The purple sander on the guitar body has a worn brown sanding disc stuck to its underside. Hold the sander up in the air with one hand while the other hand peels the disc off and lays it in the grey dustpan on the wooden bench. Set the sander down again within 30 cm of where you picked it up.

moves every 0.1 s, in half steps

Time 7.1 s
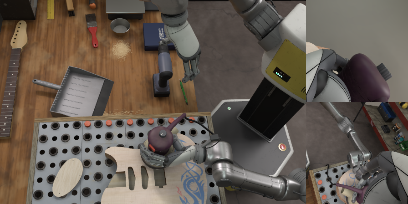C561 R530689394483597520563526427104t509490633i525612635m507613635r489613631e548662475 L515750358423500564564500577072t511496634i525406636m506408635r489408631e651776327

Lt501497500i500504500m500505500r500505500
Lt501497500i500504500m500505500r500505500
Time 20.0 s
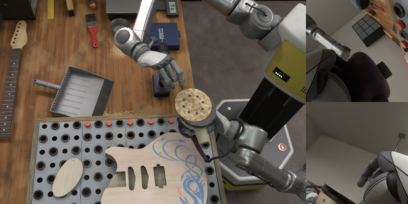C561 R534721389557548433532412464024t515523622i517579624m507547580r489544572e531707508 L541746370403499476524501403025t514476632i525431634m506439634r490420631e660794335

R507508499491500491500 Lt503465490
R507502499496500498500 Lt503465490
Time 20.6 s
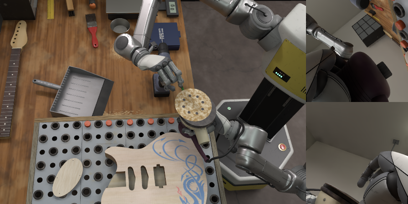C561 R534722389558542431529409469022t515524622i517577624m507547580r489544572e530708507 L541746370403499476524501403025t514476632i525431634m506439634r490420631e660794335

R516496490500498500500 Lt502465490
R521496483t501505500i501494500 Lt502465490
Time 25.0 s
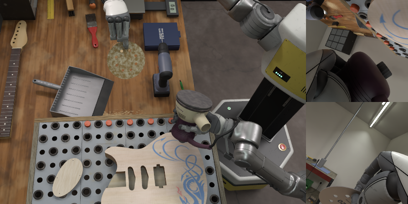C561 R490698409511571431503430429000t519544622i520556624m507548568r488546560e540701521 L536740368408465480536451420025t514476631i524430634m506439634r490420630e659782327

R426526541510530502500t500509496 L487480490449494514500t500466490e496454471
R435548536507526503500t500509497 L487482490450496512500t500466490e498452471
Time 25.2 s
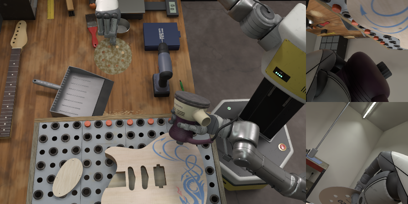C561 R481701413503574432495433426000t519544621i520556624m507548568r488546560e540701522 L534738367412455486541439432025t514476631i524430634m506439634r490420630e658778324

R443566533505522503500t500509497 L485484491450496512500t500466490e495450473
R445578532505520503500t500509497 L485486489450494512500t500466490e497448474
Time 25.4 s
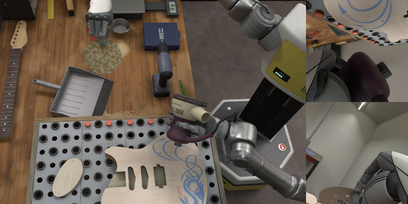C561 R474708417498575434490434426000t519544622i520556624m507548568r488546560e541702524 L532737366415448494546430446025t514476631i524430634m506439634r490420630e658774322

R446582530505520503500t500509496 L487490490449494510500t500466490e496448476
R449582529506518501500t500509496 L487492490450496508500t500466490e495446478
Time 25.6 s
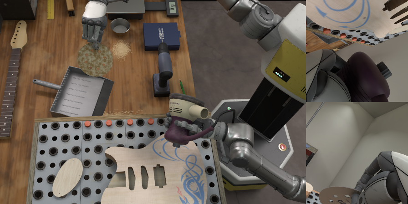C561 R467718420493576436485435425000t519544622i520556624m507548568r488546560e541703524 L530737365418443503552423463025t514476631i524430634m506439634r490420630e658770319

R450580527506518501500t500509496 L487492490448496507500t500466490e493446481
R447580528505518503500t500509497 L485490489448494507500t500467490e492446483
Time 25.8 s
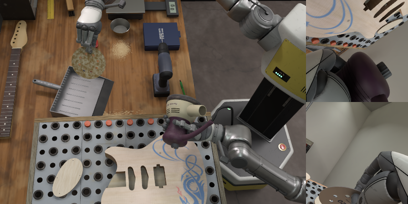C561 R460727423489578438480437425000t519544621i520556624m507548568r488546560e540704524 L529737364420441514556420480025t515476631i524430634m506439634r490420630e658765318

R447580528505520503500t499509497 L487490490451494506500t500467490e492448485
R446582530505520503500t499509497 L486490491451494506500t499467490e491448487
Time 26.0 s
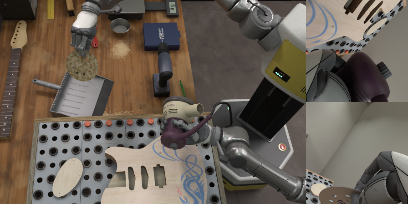C561 R454736427484579440475438425000t519544622i520556624m507548568r488546560e539706523 L527737363423441524560420497025t515475631i524430634m506439634r490420630e657761316

R446582530505518503500t499510496e481512476 L487490490450494508500t499467490e490448489
R447582528505518503500t499510496 L486490491448494507500t499467490
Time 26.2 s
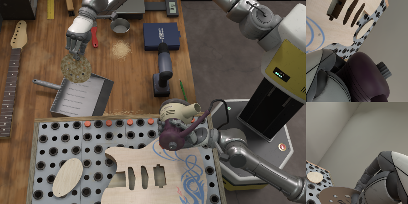C561 R447746430480580443470440426000t519544622i520556624m507548568r488546560e538707521 L525736362425443534563424514025t515475631i524430634m506439634r490420630e657758315

R448580527506520501500t499509496 L487492490449494505500t499467490e490468498
R456586524506518501500t499509496 L489492490450494503500t499467490e488478501
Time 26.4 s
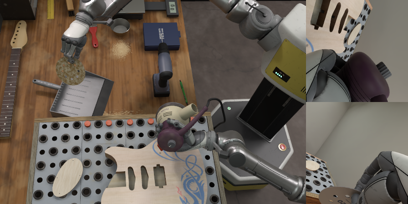C561 R441755433477581446465441427000t519544621i520556624m507548568r488546560e536709519 L524737362426449543566431531025t515476631i524430634m506439634r490420630e656755315

R466588517504514502500t499509496 L488492492448494502500t499467490e488476501
R479594512503510503500t499509497 L488490492448496502500t499467490e488476501
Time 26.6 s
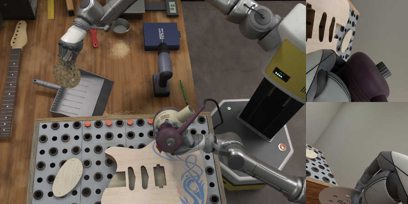C561 R437765435474581448462442428000t519544621i520556624m507548568r488546560e533712516 L522737361426456551566440545025t515476631i524430634m506439634r490420630e655755315

R490598507t499509497 L488490492448496502500t499467490
R499602502t499510497 L490490493448494502500t499467490e486474502
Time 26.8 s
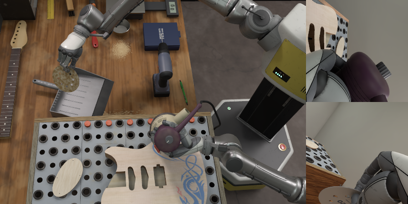C561 R435776436473582449461442428000t519544622i520556624m507548568r488546560e531716514 L520737360426466558567452557025t515476631i524430634m506439634r490420630e654753315

R503604499t499510496 L489490495446494502500t499467490e487482505
R504604500t499510496 L489494495449494501500t499467490
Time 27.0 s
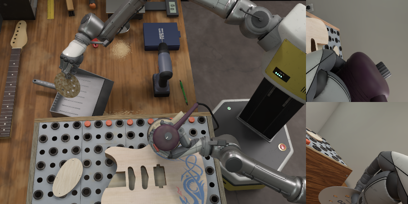C561 R435788436472582449461442428000t519544622i520556624m507548568r488546560e529722511 L519738359425477562566467567025t515476631i524430634m506439634r490420630e653752316

R504600500t499509496 L489490495448494502500t498467491e484480506
R504590500t499509496 L493498497453494502500t498467491e488496508
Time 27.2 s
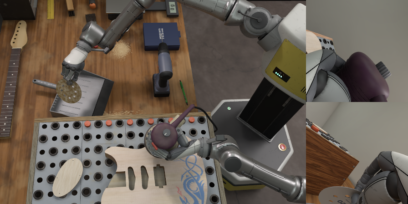C561 R435800436472582449461442428000t519544621i520556624m507548568r488546560e527728508 L517738358424488564565482574025t514476631i524431634m506439634r490420630e652751316

R504574500t499509496 L495508497462496500500t498466490e490504508
R504552500t499509497 L499514497474498499500t498466490i498520494m500509497e492508507
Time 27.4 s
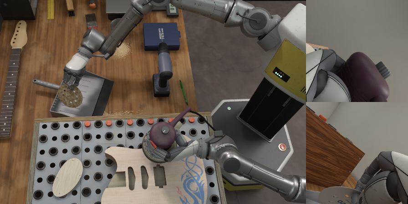C561 R435808436472582449461442428000t519544621i520556624m507548568r488546560e526734505 L516740358423496564564494577025t514476632i524431634m506439634r490420630e652753317

R504530500t499509497 L502518501486498498500t498466490e493518510
R504514500t499509497 L504518502t498466490e496518509
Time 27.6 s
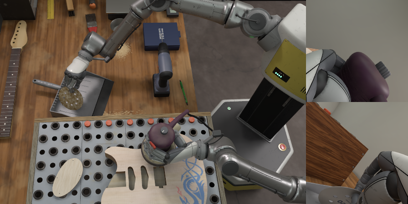C561 R434813436472582449461442428000t519544622i520556624m507548568r488546560e525737504 L515743357423500563563499577025t514476631i524430634m507439634r490420631e652757318

R506506501t499510496 L505512503498500499500t498466490e497514507
Rt499509496 L505502503t498466490r500506499e496504505
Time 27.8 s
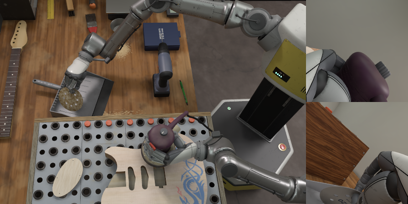C561 R435814436472582449461442428000t519544622i520556624m507548568r488546560e525737503 L515745357422500563563500578025t514476631i524430634m507439634r489420631e652760319

Rt499509496 Lt498466490e493490501
Rt499509497 Lt498466490
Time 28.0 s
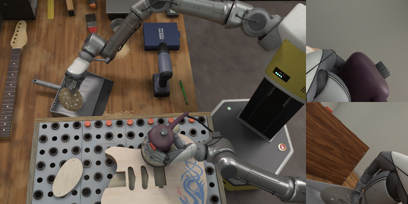C561 R435814436472582449461442428000t519544621i520556624m507548568r488546560e525737503 L515745357423499563563500577025t514476631i524430634m507439634r490420631e652761320

Rt499509497 Lt498466490
Rt499509497 Lt498466490
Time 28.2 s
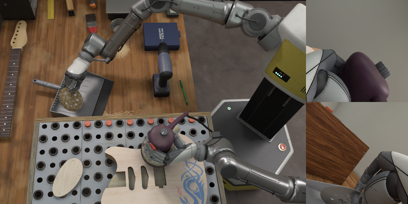C561 R435814436472582449461442428000t519544622i520556624m507548568r488546560e525737503 L515745357423499563563500577025t514476631i524430634m507439634r490420631e652761320

Rt499510496 Lt497466490
Rt499510496 Lt497466490
R504494500t499509496 Lt497466490m499509495
Rt499509497 Lt497466490
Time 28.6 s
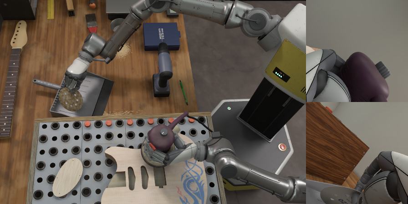C561 R435814436472582449461442428000t519544621i520556624m507548568r488546560e525737503 L515745357423499563563499577025t514476631i524430634m506440634r490420631e652761320

Rt499509497 Lt497466490
Rt499509497 Lt497466490m500509496r500506499
Rt499510496 Lt497466490
Rt499507498i501492496 Lt497466490
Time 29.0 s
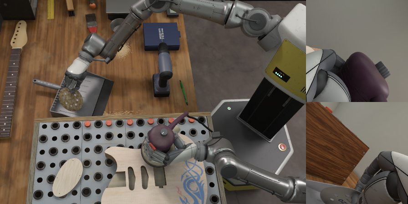C561 R435814436472582449461442428000t519544622i520556624m507548568r488546560e525737503 L515745357423499563563499577025t514476631i524430634m506440634r490421631e652761320

R504496500t500502499i501498499 Lt497466490
R504498500501500498500t500499500i500501500 Lt497466490
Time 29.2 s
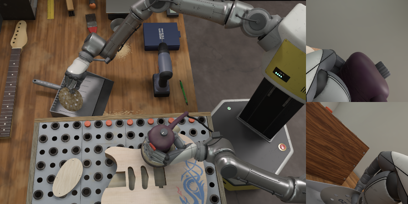C561 R435814436472582449461442428000t518543622i520556624m507548568r488546560e525737503 L515745357423499563563499577025t514476631i524430634m506440634r490421631e652761320

R504500500503502499500 Lt496466490
R504500502503502499500t500499500i500501500 L504494502t496466490
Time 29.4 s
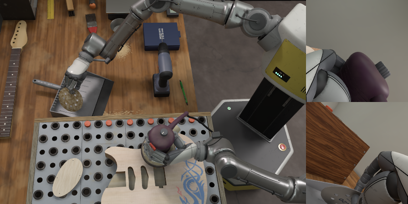C561 R435814436472582450460443428000t518542622i520557624m507548568r488546560e525737503 L515745357423499563563499577025t514476631i524430634m506440634r490421631e652761320

R506502505505500498500t500499500 Lt496466490
R508506506509500495500t500497500i500503500 Lt496466490
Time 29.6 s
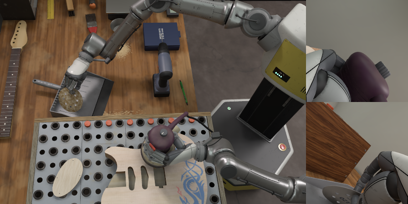C561 R435815437473584452459446427000t518541622i520558624m507548568r488546560e525737503 L515745357423499563563499577025t514476631i524430634m506440634r490421631e652761320

R509508509510500493500t499492500i499509499m500499504r500499504 Lt496466490
R509512509511500494500t498489500i498512499m500499506r501497507 Lt496466490
